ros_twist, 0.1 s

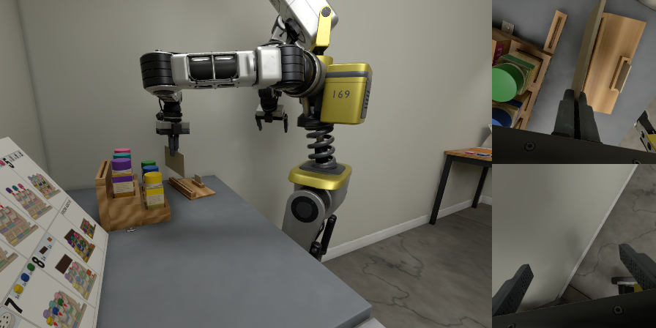R 255 -165 253, 12 -64 -76, -98 -19 0, 110. L 483 215 162, 1 0 -100, -34 -94 -1, 3. Base. Camera -195 779 344, 51 -82 -25, -84 -54 4

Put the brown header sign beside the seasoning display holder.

right_twist: {linear: {x: 0.000, y: 0.000, z: 0.000}, angular: {x: 0.00, y: 0.00, z: 0.00}}
right_gripper: {position: 0.110}
left_twist: {linear: {x: 0.010, y: 0.154, z: 0.178}, angular: {x: 0.00, y: -0.02, z: -0.10}}
left_gripper: {position: 0.000}
cmd_vel: {linear: {x: 0.000, y: 0.000}, angular: {z: 0.00}}
